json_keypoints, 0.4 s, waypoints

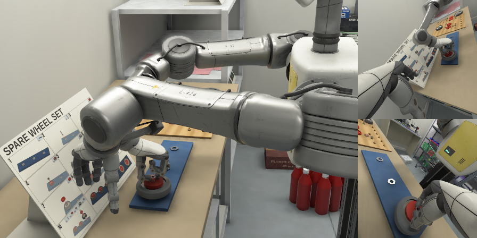R 493 127 62, 1 0 -100, -87 -50 0, 1, tips 18 38 122, 20 62 123, 7 48 68, -11 46 60. L 501 444 231, 0 0 -100, -71 70 0, 104, tips 9 10 133, 25 -112 135, 6 -113 135, -11 -113 131. Base. Camera 190 1121 708, 20 -89 -41, -98 -20 -4
{"right": {"points": [492.4, 128.0, 182.2, 502.3, 132.7, 62.3, 483.9, 122.2, 62.2], "thumb": [17.6, 37.8, 122.0], "index": [19.8, 62.1, 123.4], "middle": [7.2, 48.2, 67.8], "ring": [-10.7, 46.3, 60.2]}, "left": {"points": [500.5, 444.0, 351.0, 456.9, 487.0, 230.7, 544.8, 400.1, 231.3], "thumb": [8.8, 10.0, 133.1], "index": [24.9, -112.5, 134.8], "middle": [6.5, -112.6, 135.3], "ring": [-11.3, -113.2, 131.3]}, "base": [0.0, 0.0, 0.000]}

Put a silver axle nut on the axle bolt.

{"right": {"points": [494.8, 127.7, 182.2, 504.5, 123.2, 62.2, 485.5, 131.1, 62.1], "thumb": [17.7, 45.2, 119.5], "index": [20.6, 55.3, 120.5], "middle": [7.2, 48.2, 67.7], "ring": [-10.7, 46.0, 60.4]}, "left": {"points": [500.7, 443.3, 350.8, 457.1, 486.4, 230.5, 545.0, 399.4, 231.0]}, "base": [0.2, 0.6, 0.000]}
